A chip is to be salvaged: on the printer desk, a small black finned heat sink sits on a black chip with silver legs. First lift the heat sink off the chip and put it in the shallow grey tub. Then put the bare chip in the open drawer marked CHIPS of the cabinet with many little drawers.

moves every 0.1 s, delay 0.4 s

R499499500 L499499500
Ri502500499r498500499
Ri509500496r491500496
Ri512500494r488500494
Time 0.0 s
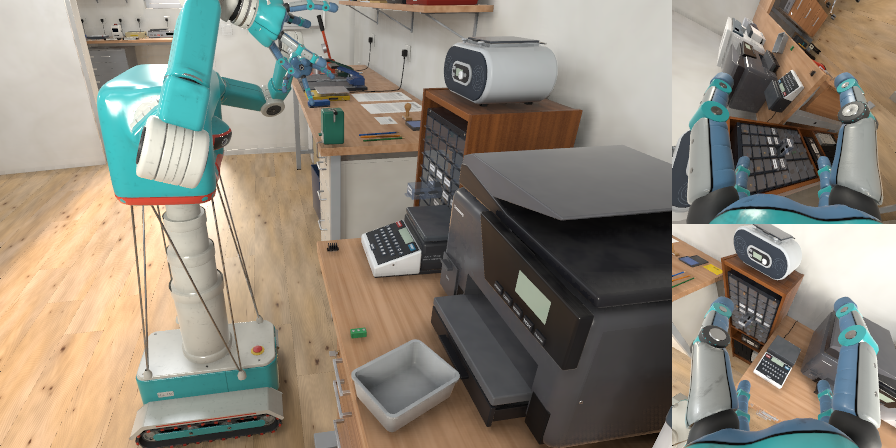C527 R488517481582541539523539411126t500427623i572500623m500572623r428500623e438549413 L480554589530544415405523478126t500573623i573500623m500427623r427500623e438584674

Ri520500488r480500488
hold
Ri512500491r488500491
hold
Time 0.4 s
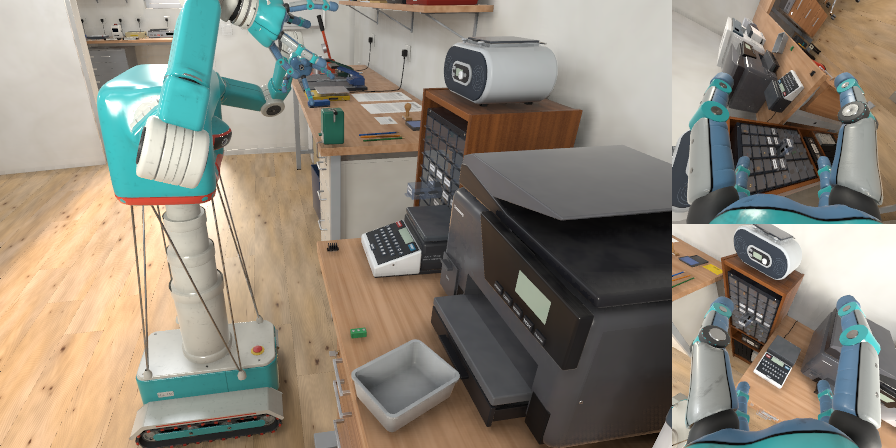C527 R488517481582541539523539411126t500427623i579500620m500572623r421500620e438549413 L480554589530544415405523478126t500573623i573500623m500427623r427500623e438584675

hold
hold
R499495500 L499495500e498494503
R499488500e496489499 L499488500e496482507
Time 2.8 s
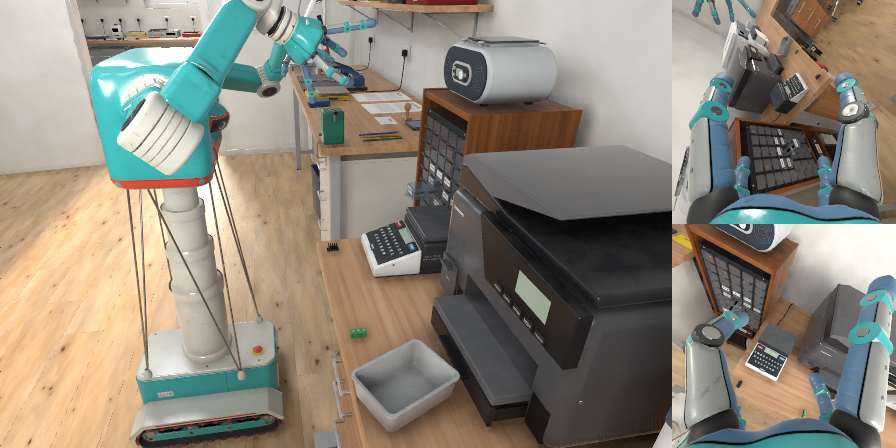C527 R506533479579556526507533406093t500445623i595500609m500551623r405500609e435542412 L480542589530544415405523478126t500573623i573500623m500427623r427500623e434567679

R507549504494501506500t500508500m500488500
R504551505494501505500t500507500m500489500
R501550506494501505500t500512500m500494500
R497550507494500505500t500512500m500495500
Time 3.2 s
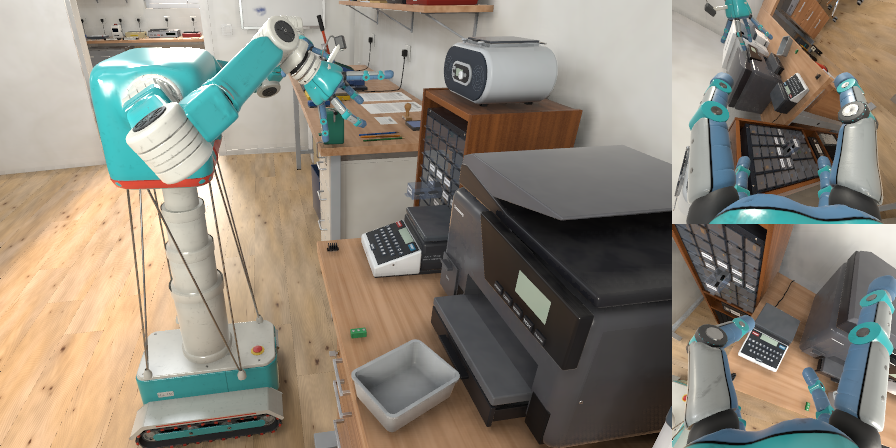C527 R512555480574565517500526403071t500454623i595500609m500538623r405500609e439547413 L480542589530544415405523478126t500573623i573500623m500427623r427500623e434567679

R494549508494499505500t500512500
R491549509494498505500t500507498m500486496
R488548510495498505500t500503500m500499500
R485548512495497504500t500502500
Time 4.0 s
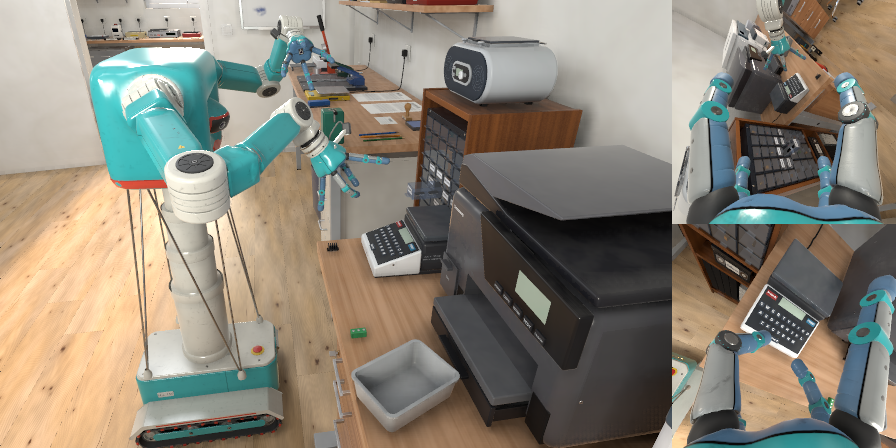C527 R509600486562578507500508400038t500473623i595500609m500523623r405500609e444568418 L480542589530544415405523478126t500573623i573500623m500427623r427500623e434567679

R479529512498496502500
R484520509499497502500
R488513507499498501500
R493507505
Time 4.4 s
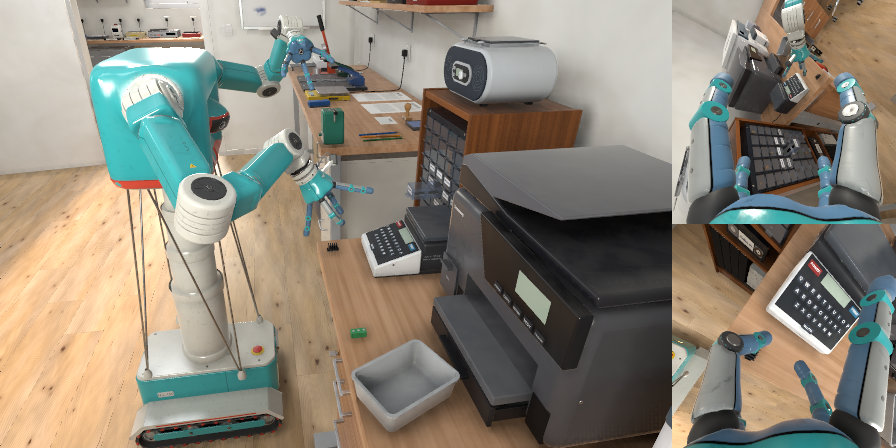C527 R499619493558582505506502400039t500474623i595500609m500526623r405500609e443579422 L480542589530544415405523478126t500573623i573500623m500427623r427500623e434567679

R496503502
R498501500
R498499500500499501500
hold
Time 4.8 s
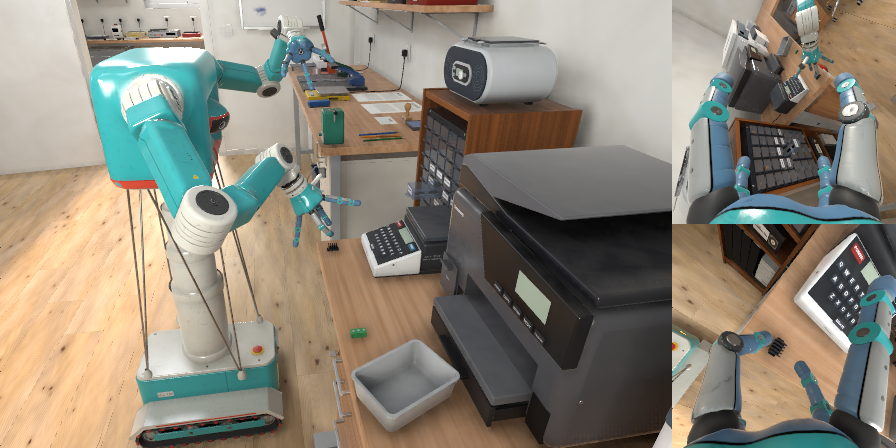C527 R494626496556582506510500400040t500474623i595500609m500527623r405500609e442584424 L480542589530544415405523478126t500573623i573500623m500427623r427500623e434567679

R500498500500500500500
R501500499t500504500m500495500
R503505496500497500500t500505500
R505510493499494500500t500503500m500497500
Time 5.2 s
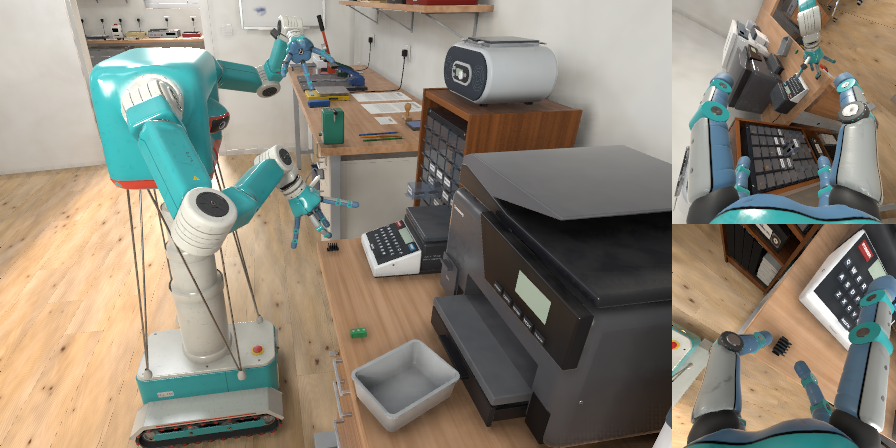C527 R493626496555583506510500401040t500474623i595500609m500527623r405500609e441584424 L480542589530544415405523478126t500573623i573500623m500427623r427500623e434567679

R505515493499494500500t500504499m500494498
R504518495500496499500t500500501m500499500
R502516497t500503499m500494498
R500512499t500500501m500501500
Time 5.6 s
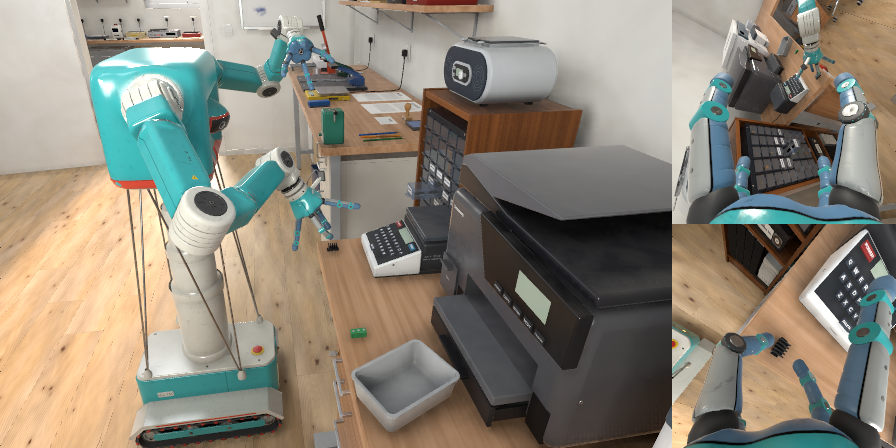C527 R495629495555583508514500401032t500478623i595500609m500523623r405500609e440583423 L480542589530544415405523478126t500573623i573500623m500427623r427500623e434567679

R500507500
R500504500t500499500m500502501
hold
hold
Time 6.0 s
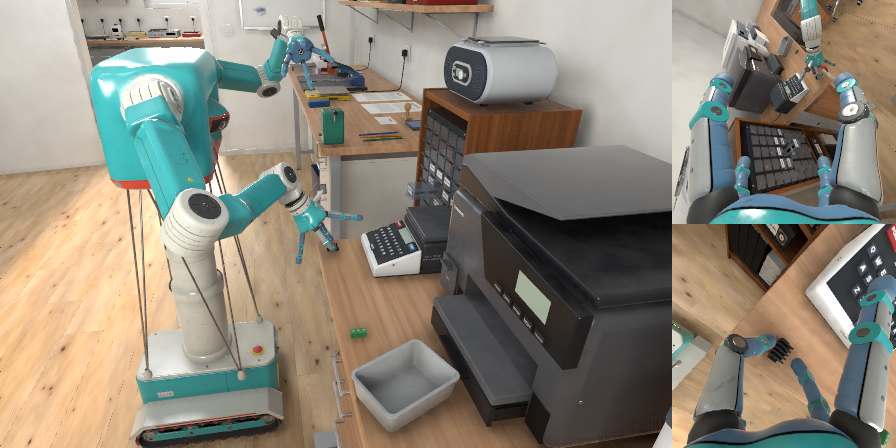C527 R496636493556583510518500402026t500480623i595500609m500519622r405500609e438584422 L480542589530544415405523478126t500573623i573500623m500427623r427500623e434567679

Rt500504500m500497500
Rm500495500
Rt500504500
Rt500505500m500495500
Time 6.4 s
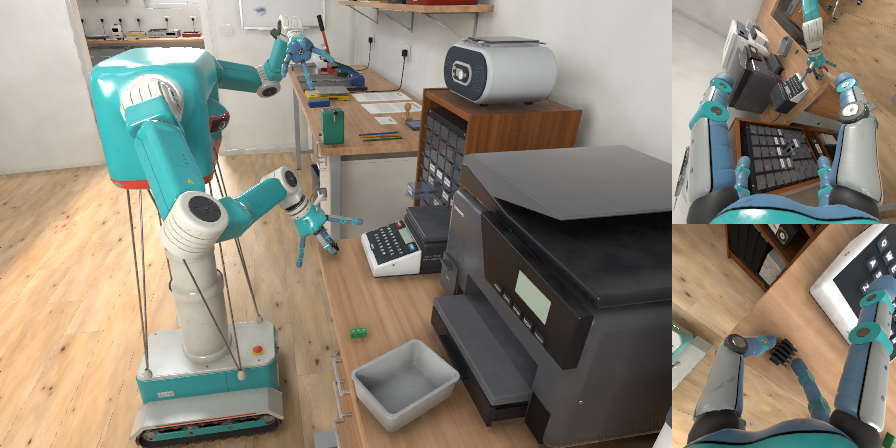C527 R496637493556583510518500402029t500479623i595500609m500521623r405500609e437585422 L480542589530544415405523478126t500573623i573500623m500427623r427500623e434567679

Rt500505500m500495500
Rt500505500m500495500
Rm500497500
Rt500503498m500494497
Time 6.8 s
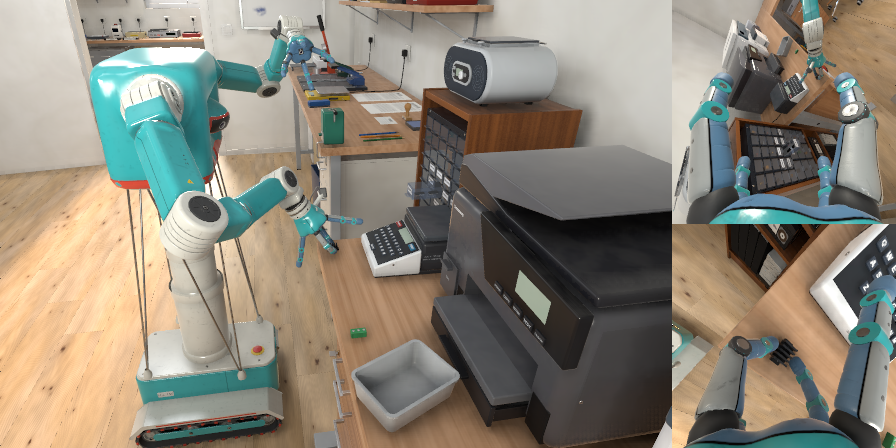C527 R496637493556583510518500402020t500484623i595500609m500517623r405500609e437585422 L480542589530544415405523478126t500573623i573500623m500427623r427500623e434567679

Rt500506496i498500502m500489494r502500502
Ri494500505r506500505
Rt500508497i493500506m500489495r507500506
Ri493500505m500490495r507500505
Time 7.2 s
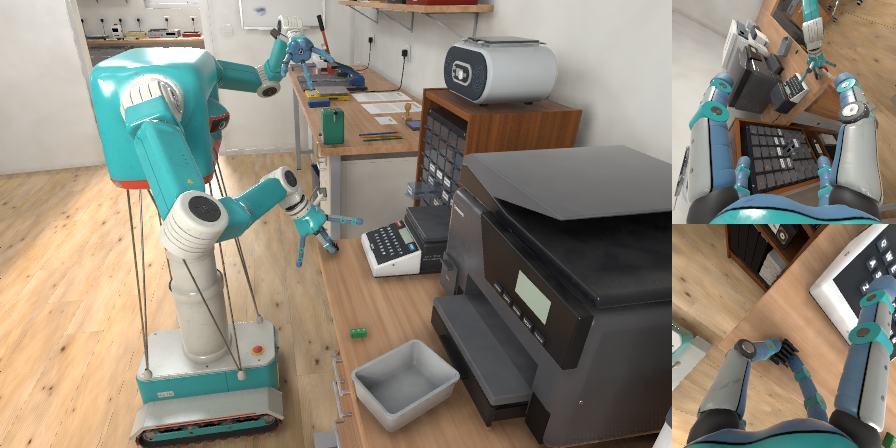C527 R496637493556583510518500402015t500486624i595500609m500515624r405500609e437585422 L480542589530544415405523478126t500573623i573500623m500427623r427500623e434567679

Ri494500504r506500504
Rt500507496
hold
hold
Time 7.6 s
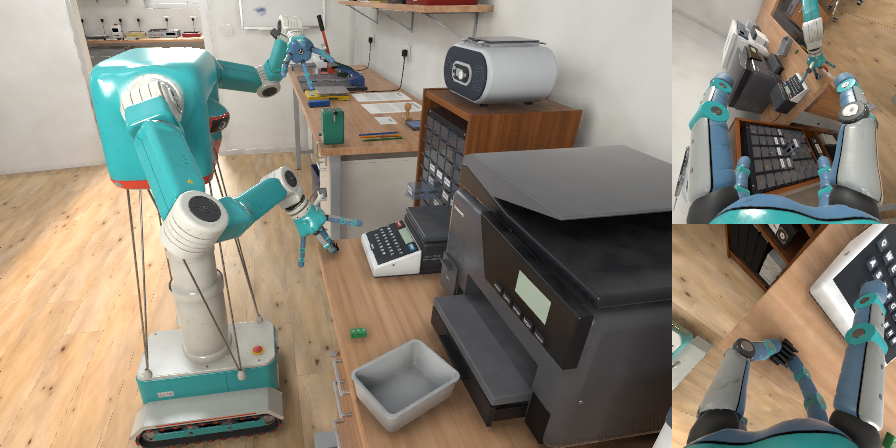C527 R496637493556583510518500402014t500487623i589500614m500514623r411500614e437585422 L480542589530544415405523478126t500573623i573500623m500427623r427500623e434567679

hold
hold
R499498500
hold
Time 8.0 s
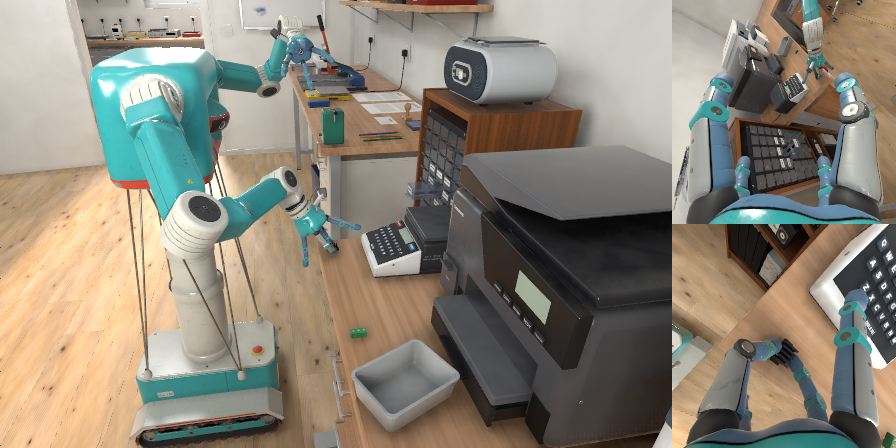C527 R496637493556583510518500402014t500487623i582500620m500514623r418500620e437585422 L480542589530544415405523478126t500573623i573500623m500427623r427500623e434567679

hold
hold
R499494499
R499489496
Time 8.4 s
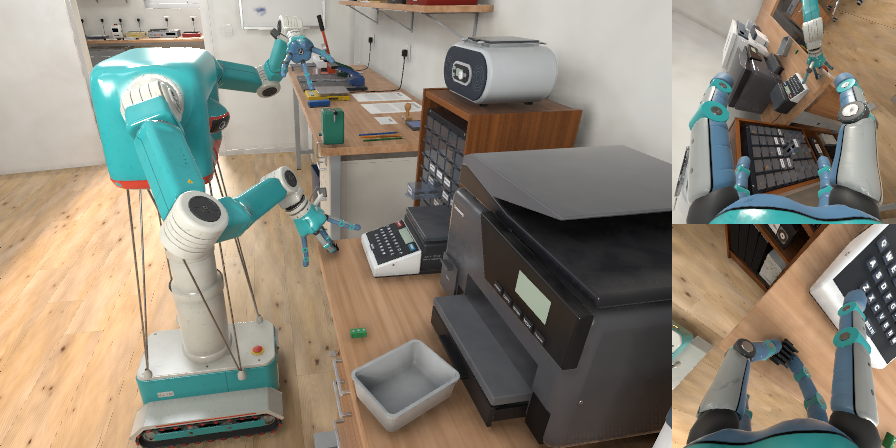C527 R496637493556583510518500402014t500487623i581500620m500514623r419500620e437585422 L480542589530544415405523478126t500573623i573500623m500427623r427500623e434567679

R501485489
R504482480
R507480467502503501500
R510480456504507502500
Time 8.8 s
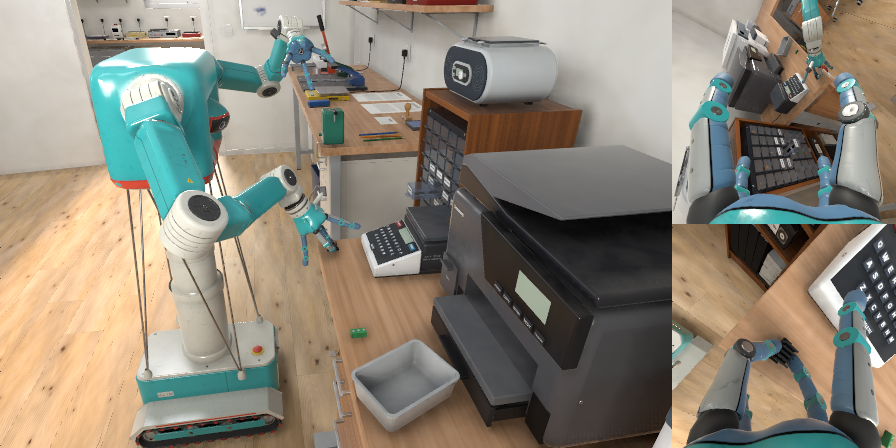C527 R496635493556583510518500402014t500487623i581500620m500514623r419500620e437583421 L480542589530544415405523478126t500573623i573500623m500427623r427500623e434567679

R511483450505512502500
R512486450506514502500
R512489451507515502500
R512490452507516502500
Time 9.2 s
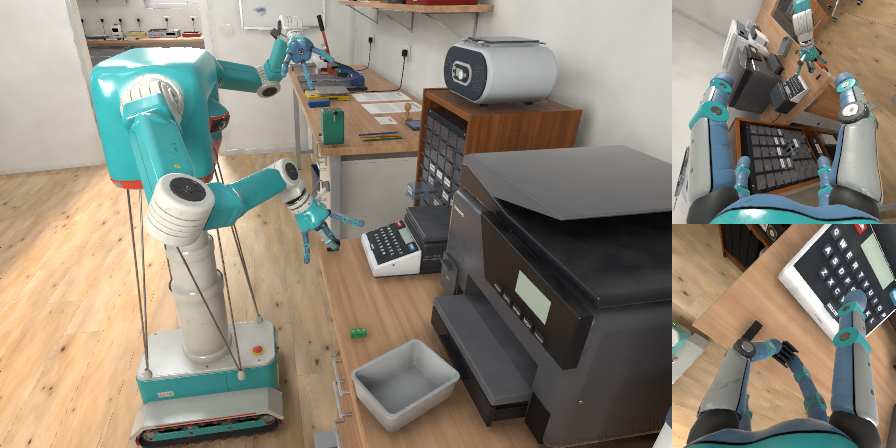C527 R499627479555583509513503401014t500487623i581500620m500514623r419500620e433569413 L480542589530544415405523478126t500573623i573500623m500427623r427500623e434567679

R512491453507517502500
R512492454507517502500
R511493456507517502500
R511493456507517502500
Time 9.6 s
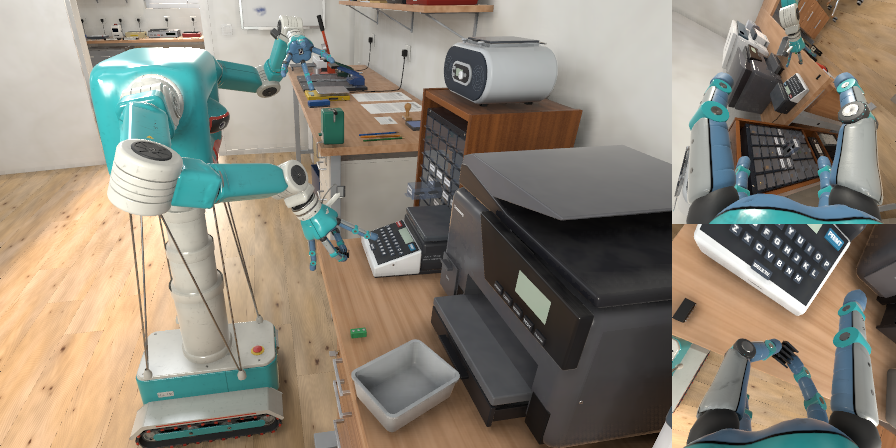C527 R504623458554584505490513401014t500487623i581500620m500514623r419500620e426554408 L480542589530544415405523478126t500573623i573500623m500427623r427500623e434567679

R511494457507517501500
R510494458506516501500
R510495457506517502500
R511495457507517501500
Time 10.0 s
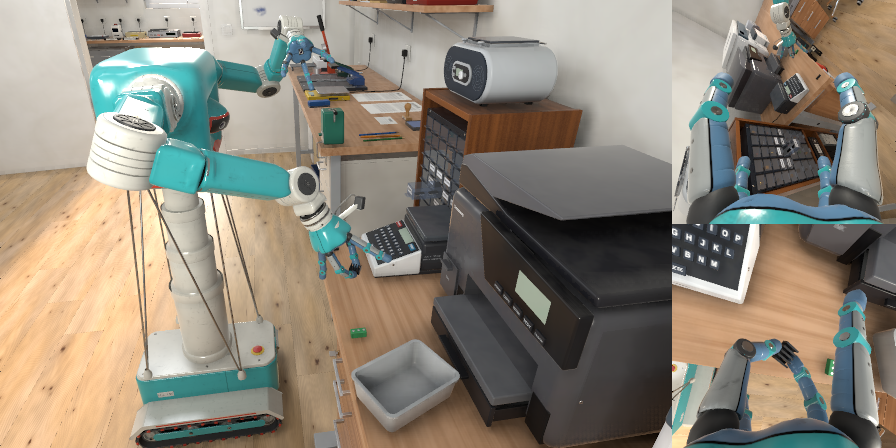C527 R509620438552586501465522409014t500487623i581500620m500514623r419500620e423545407 L480542589530544415405523478126t500573623i573500623m500427623r427500623e434567679

R511496458507517501500
R510496458506517501500
R511496458506517501500
R511497456506517501500
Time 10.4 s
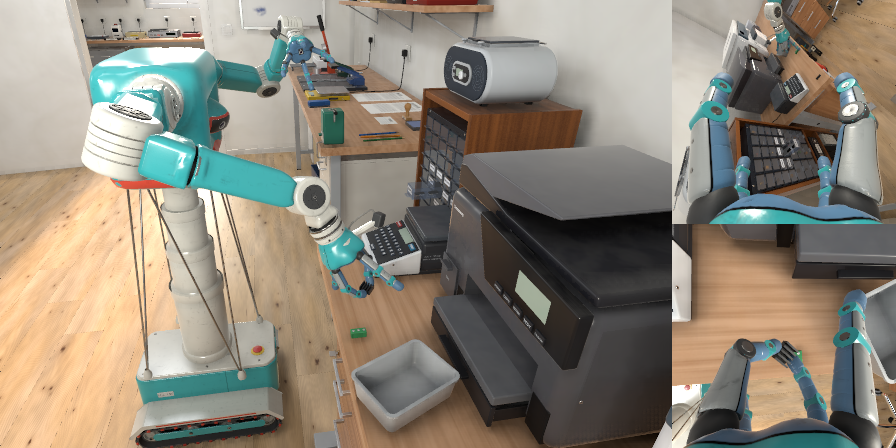C527 R514618419550587497443530424014t500487623i581500620m500514623r419500620e423543407 L480542589530544415405523478126t500573623i573500623m500427623r427500623e434567679

R512498454506517500500
R512499454506516500500
R511500458505514500500
R509501463504511500500
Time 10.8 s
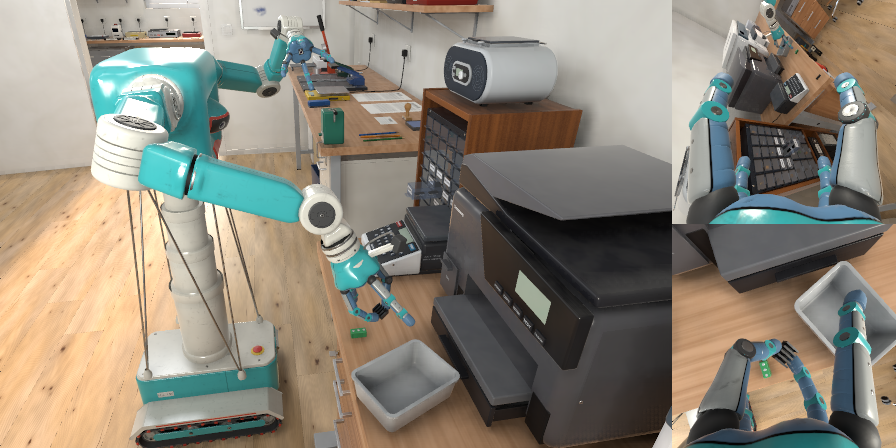C527 R520617400547588493425536445014t500487623i581500620m500514623r419500620e425549408 L480542589530544415405523478126t500573623i573500623m500427623r427500623e434567679

R506502472502506500500
R504503481
R502503489
R500502495
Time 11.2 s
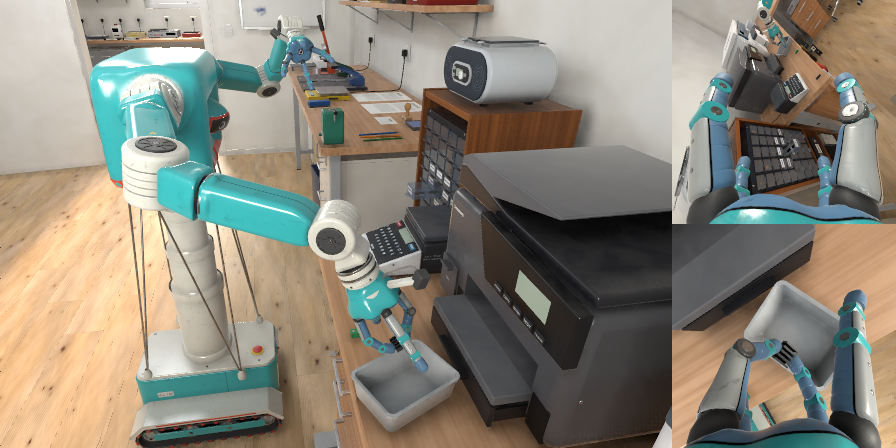C527 R525618382545589491415540464014t500487623i581500620m500514623r419500620e433558411 L480542589530544415405523478126t500573623i573500623m500427623r427500623e434567679

hold
hold
hold
R501507503
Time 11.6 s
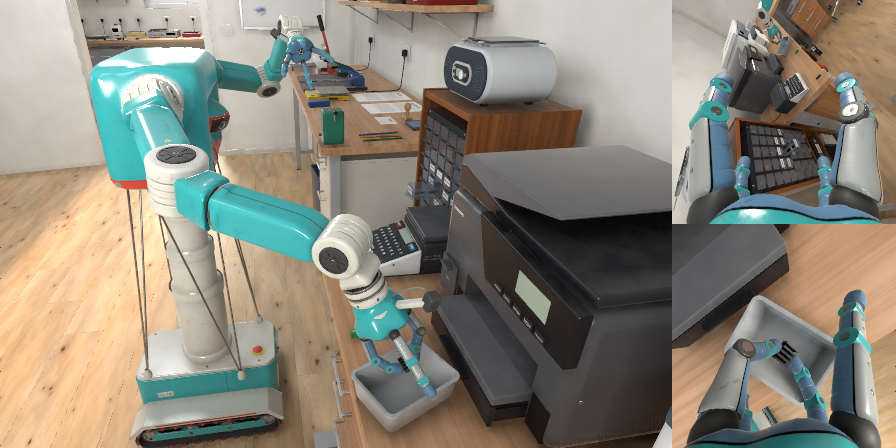C527 R526619376545589491415540466014t500487623i581500620m500514623r419500620e438561414 L480542589530544415405523478126t500573623i573500623m500427623r427500623e434567679

R502515505500500501500
R502521506
R501523505
R500521503
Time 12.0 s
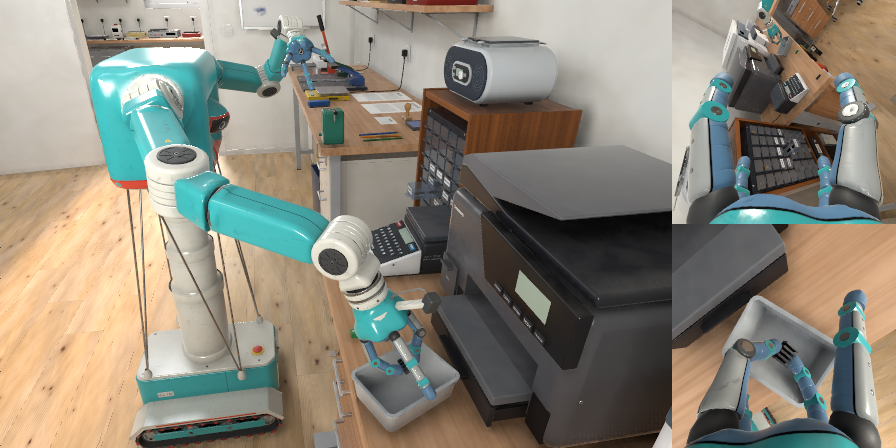C527 R526621377545589491415540466014t500487623i581500620m500514623r419500620e438561414 L480542589530544415405523478126t500573623i573500623m500427623r427500623e434567679

R500517501
R500511500
R500506501
hold
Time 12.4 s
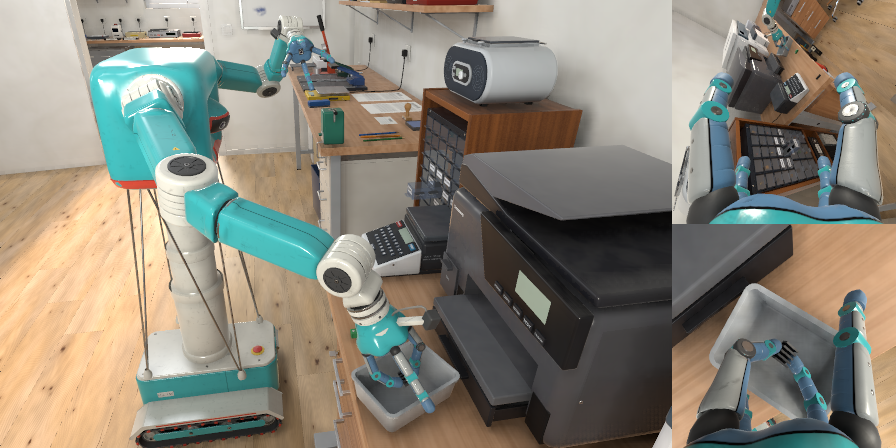C527 R527631379544589491414539466014t500487623i581500620m500514623r419500620e441567416 L480542589530544415405523478126t500573623i573500623m500427623r427500623e434567679

hold
R499499500
hold
Rt500505498i503500498m500492497r498500499
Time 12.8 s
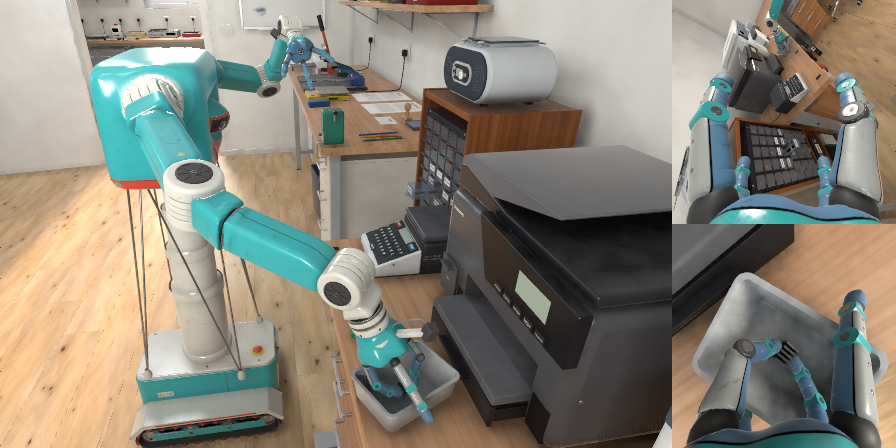C527 R527634379544589491414539466014t500487623i581500620m500514623r419500620e442569417 L480542589530544415405523478126t500573623i573500623m500427623r427500623e434567679

Rt500502499i501500500m500497499r499500499
Rt500499500m500501500r499500500
Rt500498500m500502500r501500501
Rt500497500m500503500
Rt500497500i499500501m500503500r502500501
Ri501500499r498500499
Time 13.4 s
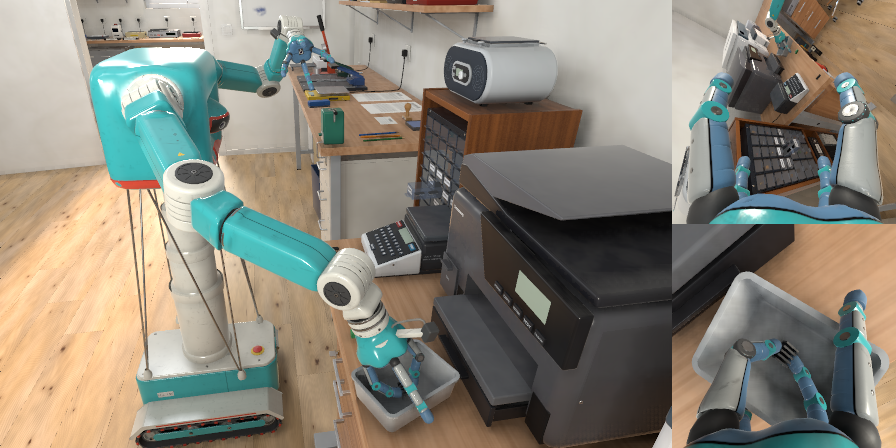C527 R527634379544589491414539466015t500486623i582500620m500514624r418500620e442569417 L480542589530544415405523478126t500573623i573500623m500427623r427500623e434567679

hold
hold
Ri503500498r496500498
R500498500r497500498
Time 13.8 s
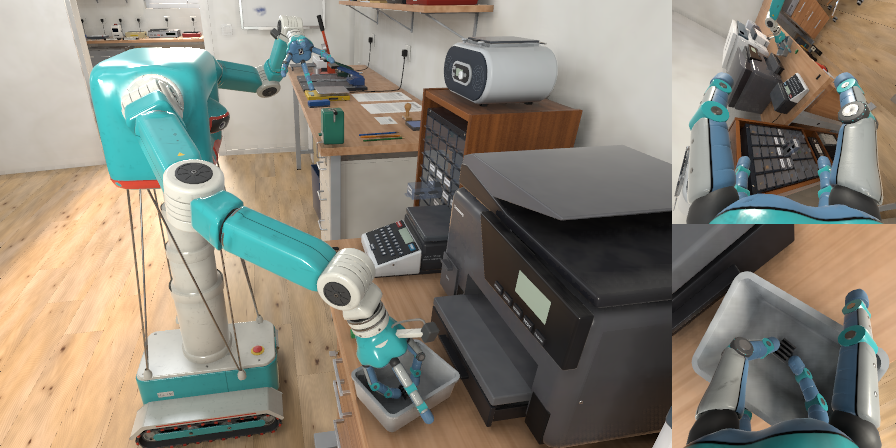C527 R527634379544589491414539466021t500483623i582500619m500517624r420500620e442569417 L480542589530544415405523478126t500573623i573500623m500427623r427500623e434567679

R500490500
R499481500i506500496r497500498
R499469499t500499500i510500493r493500495
R500462500i514500490r493500495
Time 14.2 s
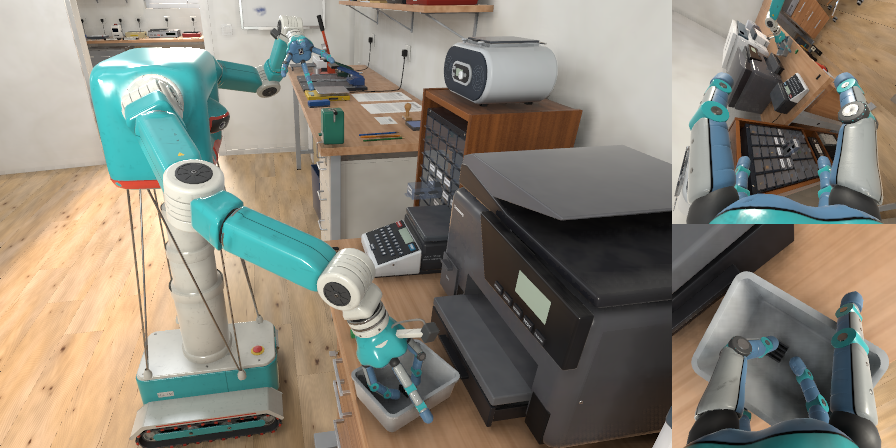C527 R527634379544589491414539466023t500482623i579500621m500518624r417500619e442569417 L480542589530544415405523478126t500573623i573500623m500427623r427500623e434567679

R500466500
R499475500501500500500i508500494r496500496
R500486500r496500497
Ri503500497
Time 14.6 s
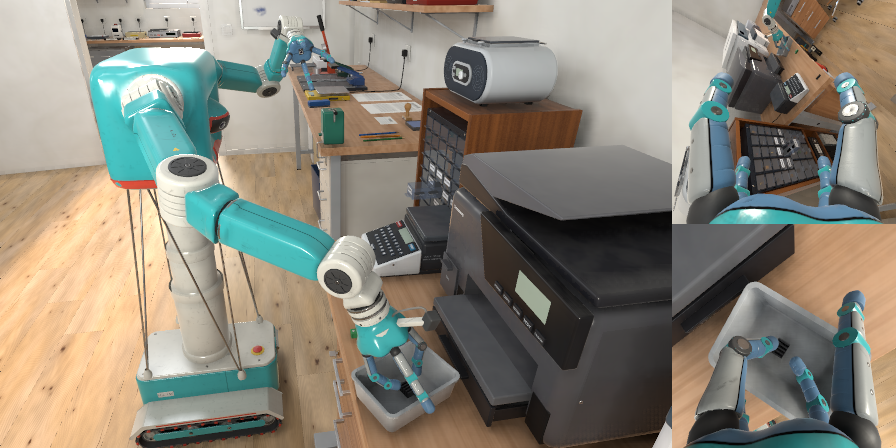C527 R527625379544589491414539466023t500482623i583500619m500518624r412500615e439562414 L480542589530544415405523478126t500573623i573500623m500427623r427500623e434567679

Ri503500497
Rr497500497
R499499500m500501500r497500497
Rt500492503m500508502r497500497
